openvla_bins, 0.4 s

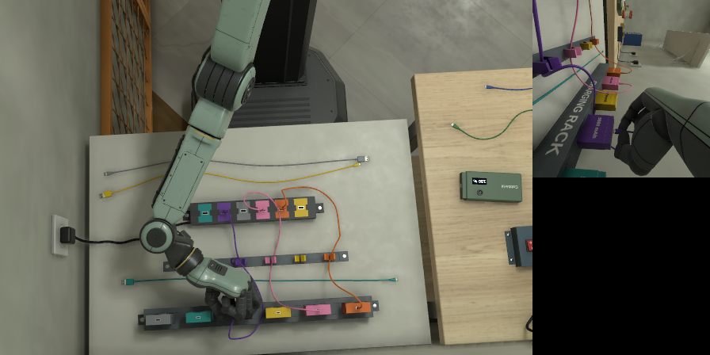R -60 310 1270, 17 93 34, 97 -9 -22, 0, tips 20 49 127, 25 65 131, 8 54 75, -14 52 68. Base. Camera 2269, 0 -20 -98

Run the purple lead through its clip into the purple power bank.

128 129 129 129 137 126 0 128 128 128 128 128 128 128 128 128 128 128 128 128 128 128
